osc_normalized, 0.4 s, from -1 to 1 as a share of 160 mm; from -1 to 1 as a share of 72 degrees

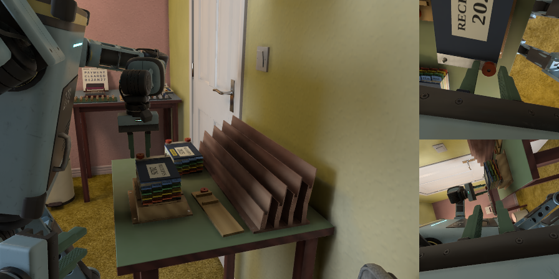R 141 -384 161, 44 88 -16, -7 -15 -99, 24. L 262 64 136, 0 0 -100, -100 1 0, 33. Base. Camera 224 -837 470, 25 92 -31, 96 -26 2

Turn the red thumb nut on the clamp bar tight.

[0.000, 0.000, 0.000, 0.000, 0.000, 0.000, 0.56, 0.000, 0.000, 0.000, -0.001, 0.002, 0.651, 0.40, 0.000, 0.000, 0.000]
